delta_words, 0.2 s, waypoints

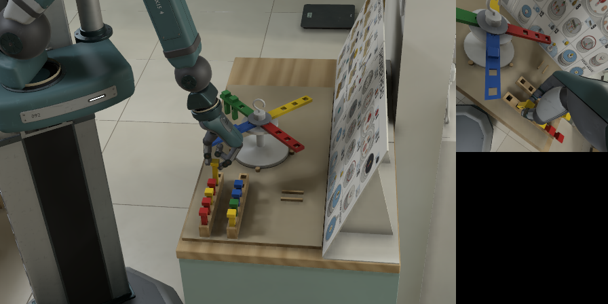R -90 959 1283, -38 92 5, 91 39 -15, 3, tips 15 34 124, 15 62 125, 7 44 66. Base. Camera 1061, -4 59 81, 100 6 0

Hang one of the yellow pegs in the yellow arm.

R right 8 up 49 away 8 ccw 2 close 3t501509497i501490497m500500498
